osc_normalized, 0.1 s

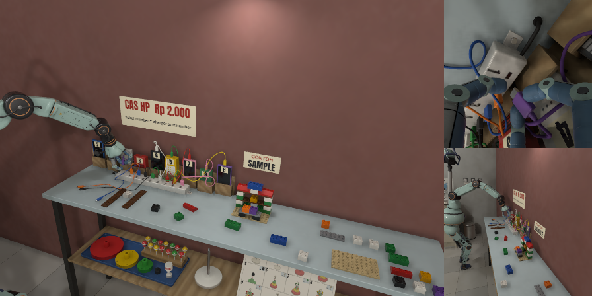R 538 -488 73, 33 -20 -92, 92 -17 36, 21, tips 0 -24 144, 15 6 131, -14 8 131. Base. Camera -873 -1182 829, 91 12 -39, 14 -99 4

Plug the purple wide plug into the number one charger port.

[0.000, 0.000, 0.000, 0.000, 0.000, 0.000, 0.70, 0.000, -0.045, 0.004, 0.000, 0.000, 0.000, 0.000, 0.000, 0.000, 0.000, 0.000, 0.000]
